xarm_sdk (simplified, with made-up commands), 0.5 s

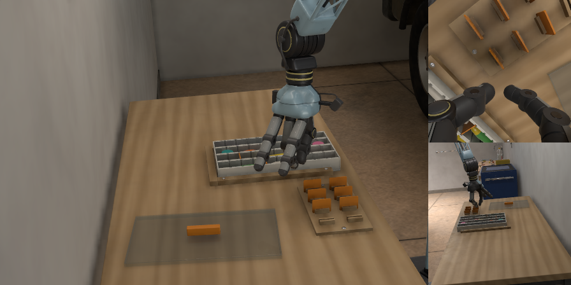R 560 22 90, 8 5 -100, 87 49 9, 11, tips 0 -19 176, 30 125 157, 0 16 178, -30 125 157. Camera 1319 1208 723, -39 -84 -38, -89 45 -7
arm.set_servo_cartesian([560.0, 21.9, 90.0, 174.6, 0.1, 119.6])
arm.set_gripper_position(64)
arm.move_thumb(0.0, -18.7, 176.1)
arm.move_index(30.3, 124.7, 156.8)
arm.move_middle(0.0, 16.0, 178.5)
arm.move_ring(-30.3, 124.5, 157.2)

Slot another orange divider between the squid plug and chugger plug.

arm.set_servo_cartesian([528.3, 152.2, 77.6, 174.6, 0.1, 154.2])
arm.move_thumb(0.0, -18.3, 176.1)
arm.move_index(30.3, 124.6, 156.9)
arm.move_middle(0.0, 16.1, 178.4)
arm.move_ring(-30.3, 124.5, 157.4)
